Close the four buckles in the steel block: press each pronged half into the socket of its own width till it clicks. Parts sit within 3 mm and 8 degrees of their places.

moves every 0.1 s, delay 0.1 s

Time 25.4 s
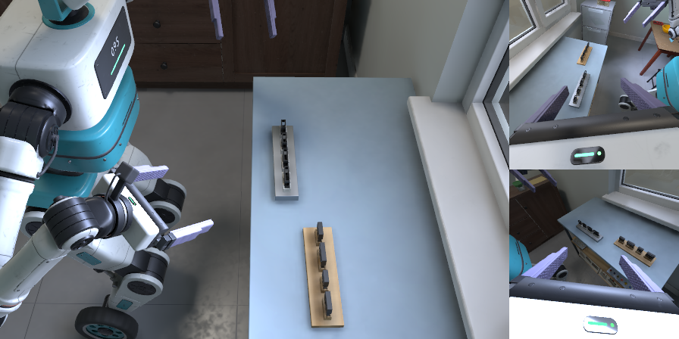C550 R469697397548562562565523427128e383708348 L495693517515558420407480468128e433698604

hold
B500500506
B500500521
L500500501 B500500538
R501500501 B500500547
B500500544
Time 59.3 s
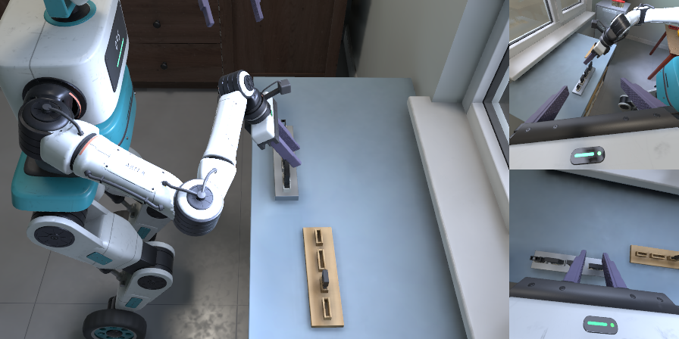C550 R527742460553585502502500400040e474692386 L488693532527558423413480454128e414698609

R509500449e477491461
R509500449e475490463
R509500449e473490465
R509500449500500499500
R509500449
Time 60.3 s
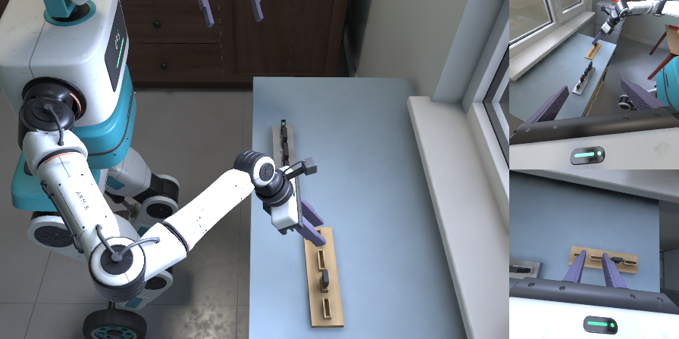C550 R538742402554584502502500400040e444683350 L488693532527558423413480454128e414698609

R506512464
R504515478
R502514490
R500509496
R500504500
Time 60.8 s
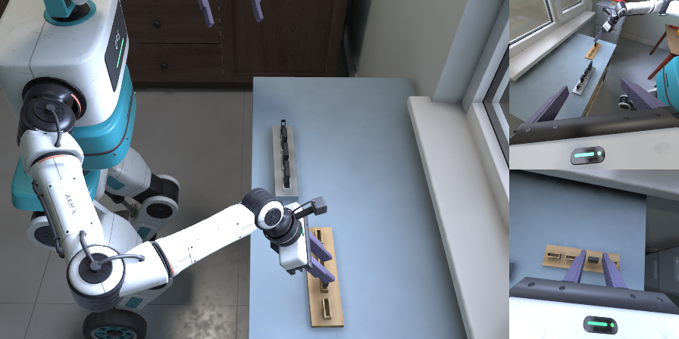C550 R540749388553585502502500400040e440684348 L488693532527558423413480454128e414698609

hold
hold
hold
hold
R499506501
R499511501
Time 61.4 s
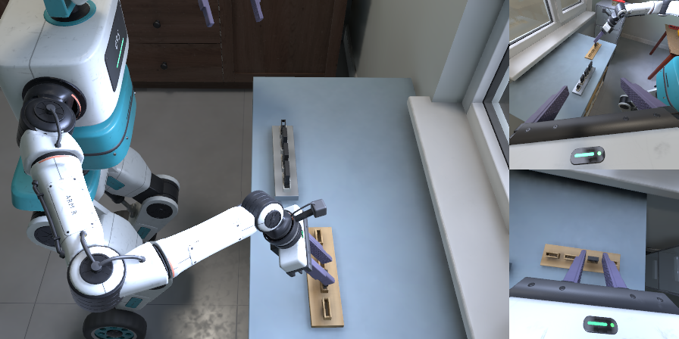C550 R540749388554584501502500400040e440684348 L488693532527558423413480454128e414698609

R500514500
R501514500
R500512500
R500508500e501499500
R500503500
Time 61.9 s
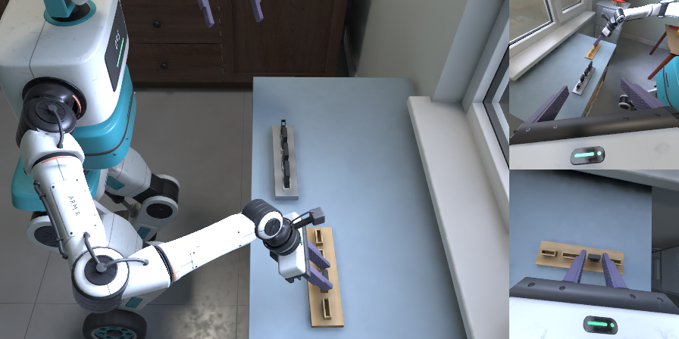C550 R540756388553585501502500400040e441686349 L488693532527558423413480454128e414698609

hold
hold
R500500500500500500460
R500501500
hold
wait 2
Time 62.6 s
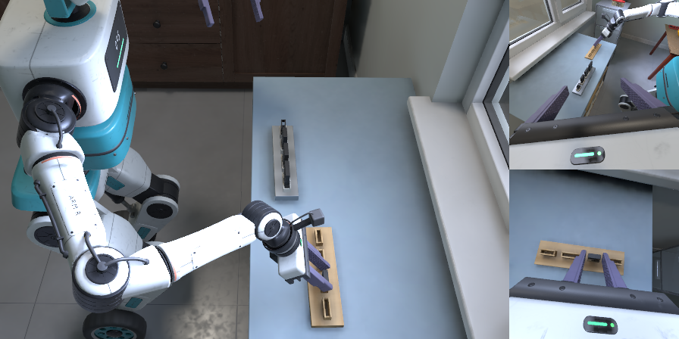C550 R540757388554584501502500400040e441686349 L488693532527558423413480454128e414698609

hold
hold
hold
R500489500
R500476501
R499463508
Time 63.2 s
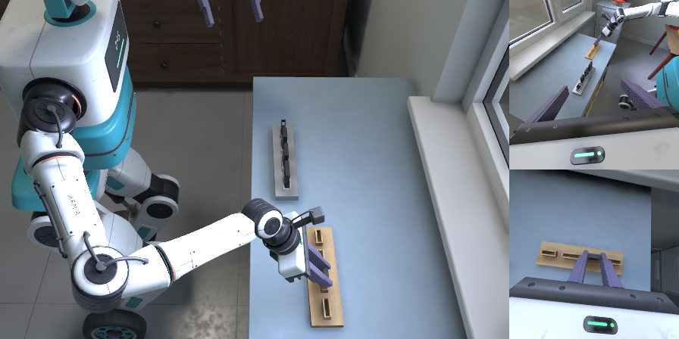C550 R540754388554584501502500400030e441685349 L488693532527558423413480454128e414698609

R498459517
R496466532
R494477545
R494489551
R494496553e529503520
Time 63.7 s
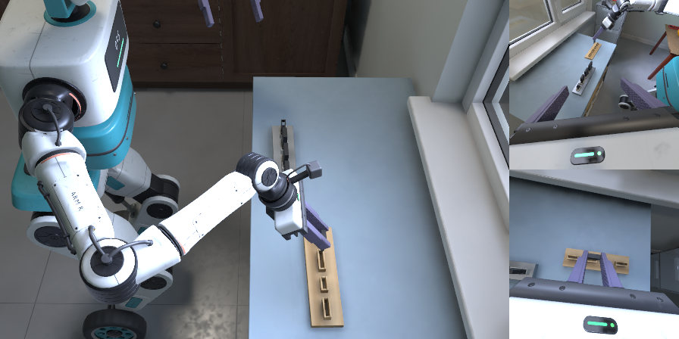C550 R538737404554584501502500400030e445682351 L488693532527558423413480454128e414698609

R493499555
R493500555
R493501554
R493500554
R493500555
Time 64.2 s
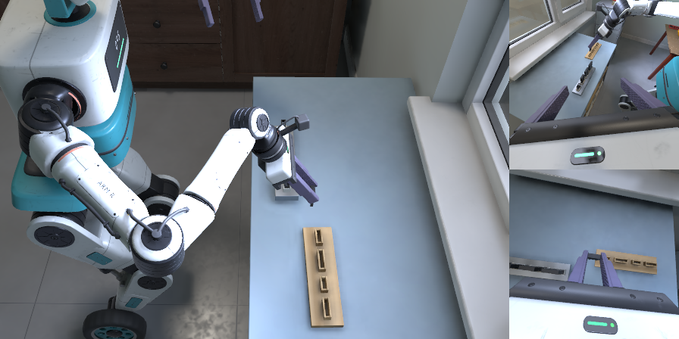C550 R534737433554584501502500400030e461686364 L488693532527558423413480454128e414698609

R493500555
R493500554e526501544
R493500554
R493500554
R493501554
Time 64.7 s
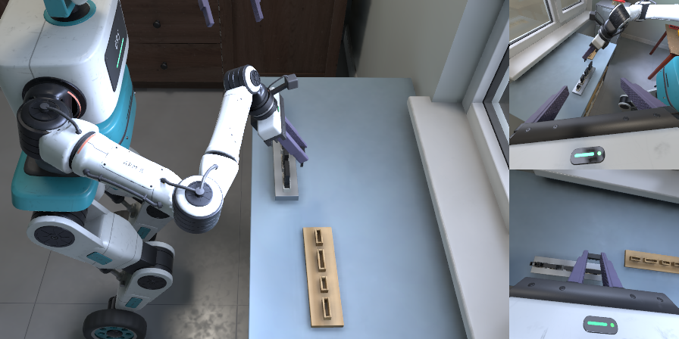C550 R529737463554584501502500400030e476688387 L488693532527558423413480454128e414698609

R493500554
R493499554
R493500554
R493502553
R494504543
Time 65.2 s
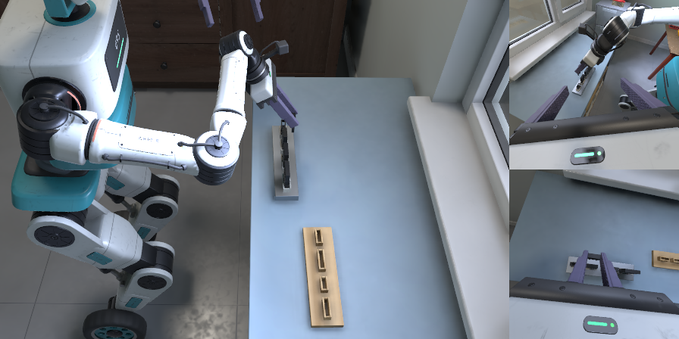C550 R525737493553585501502500400030e481689415 L488693532527558423413480454128e414698609

R496506531
R498507516
R500507505
hold
R500502499
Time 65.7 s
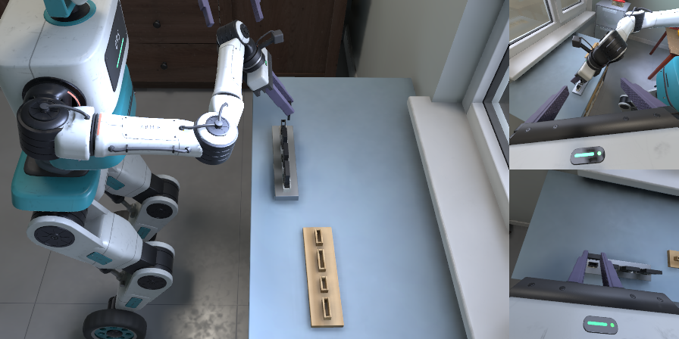C550 R524740504554584501502500400030e480690428 L488693532527558423413480454128e414698609

hold
R500500500
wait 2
R496502499
R492505498
R492506498
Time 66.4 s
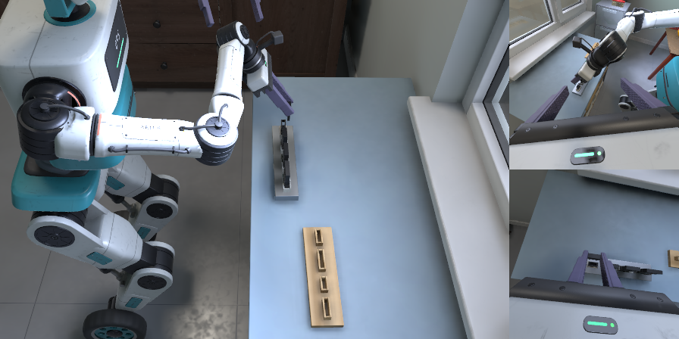C550 R522741504554584502502500400030e480690428 L488693532527558423413480454128e414698609

R495506499
R497509499
R499512500
R500514500
R500515500
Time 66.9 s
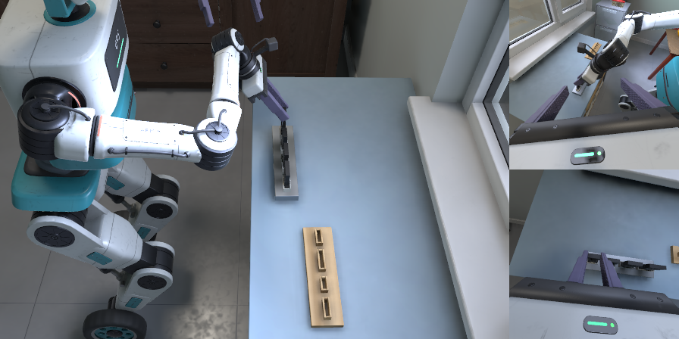C550 R520745503554584501502500400030e480692427 L488693532527558423413480454128e414698609

R500514500
R500512500
hold
hold
hold
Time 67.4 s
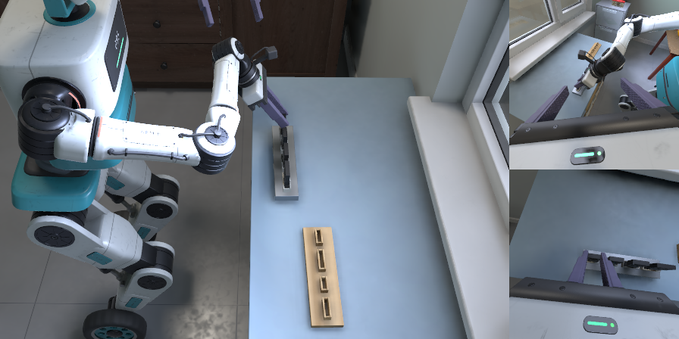C550 R520751503554584501502500400030e479695427 L488693532527558423413480454128e414698609

R500503500
R500504500
R500507500500500502500
R499511500500500503500
R499513500500500503500
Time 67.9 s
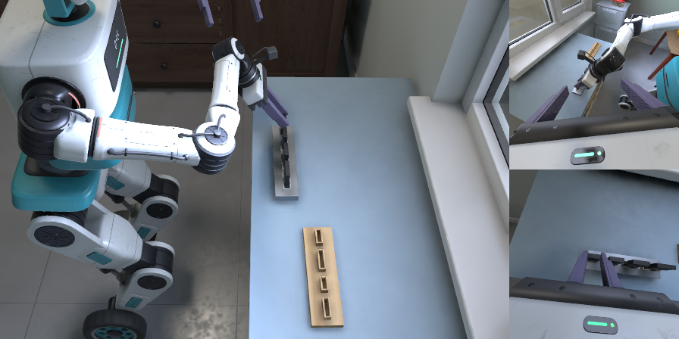C550 R521751503554584501502500400030e479695427 L488693532527558423413480454128e414698609

R499515500500500503500
hold
hold
R499508500500500502500
R500502500500500501500
R500498500500500500500
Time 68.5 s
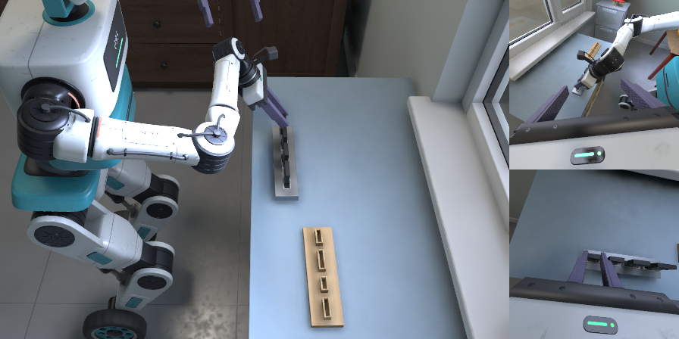C550 R521751503554584501502500400030e479695428 L488693532527558423413480454128e414698609

R500497500
R500500500
R500504500500500501500
hold
hold
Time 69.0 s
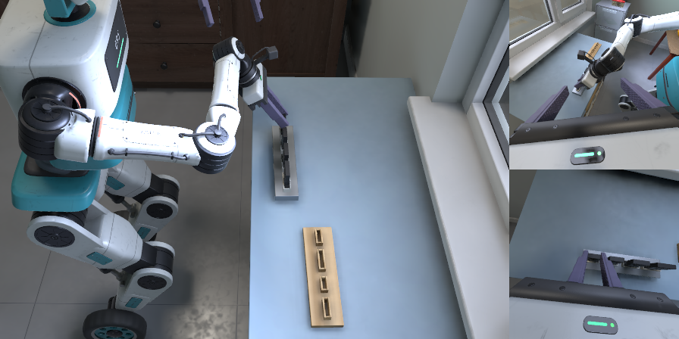C550 R521751503553585501502500400030e479695428 L488693532527558423413480454128e414698609

R500501500500500500510
R500500500500500499508
hold
hold
hold
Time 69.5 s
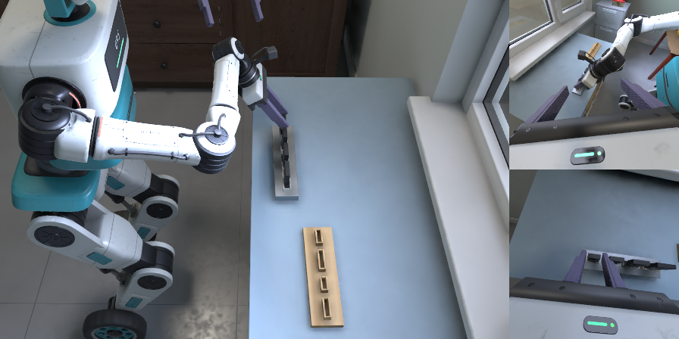C550 R521751503554584501502500400038e479695428 L488693532527558423413480454128e414698609

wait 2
R500489500
R499477500
R496465500
R491458500500499500540
R481457500500500500540e506473501
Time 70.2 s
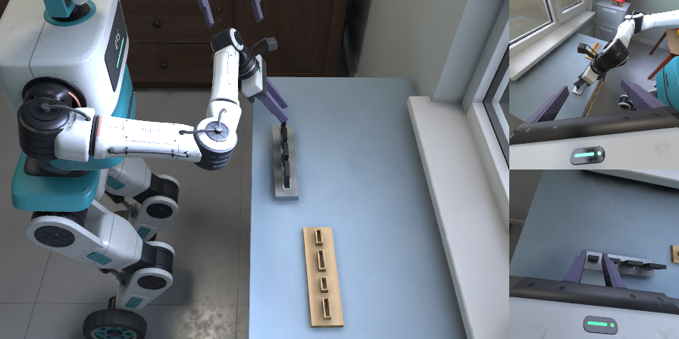C550 R519739503554584501502500400038e480689427 L488693532527558423413480454128e414698609

R474462500500500501540e506464503
R475471500499500501538e505463501
R482482499e502473503
R490492500e501485501
hold
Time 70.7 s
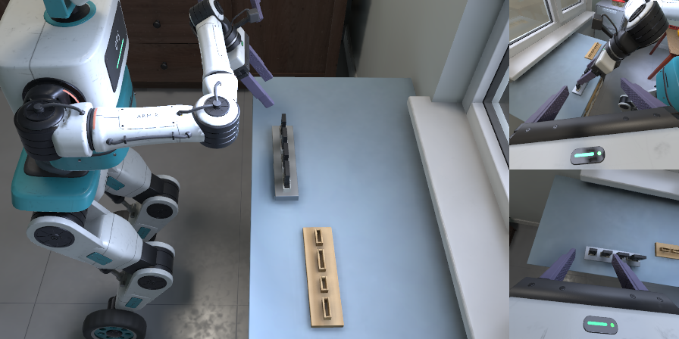C550 R508723503554584501502500400090e483674428 L488693532527558423413480454128e414698609

hold
hold
hold
hold
hold
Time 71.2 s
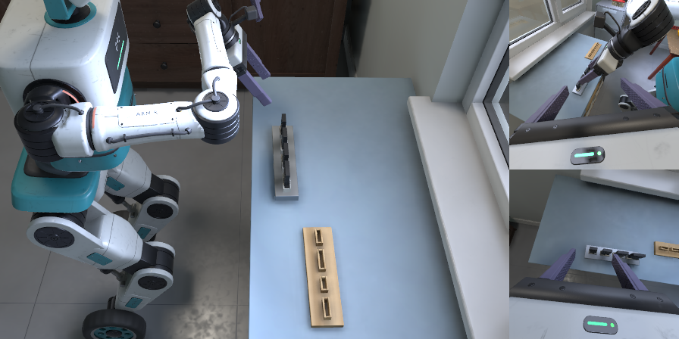C550 R508723503553585501502500400090e483674428 L488693532527558423413480454128e414698609

hold
hold
hold
hold
hold
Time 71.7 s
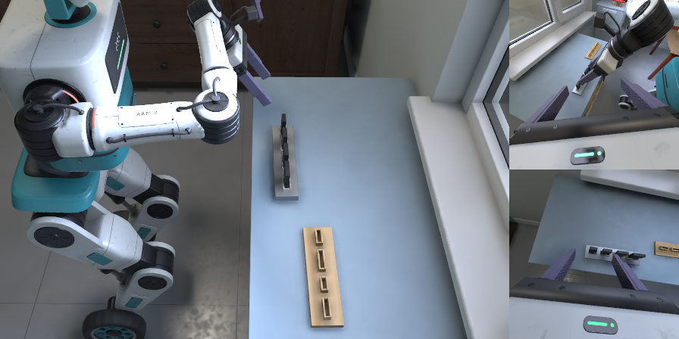C550 R508723503553585501502500400090e483674428 L488693532527558423413480454128e414699609

done
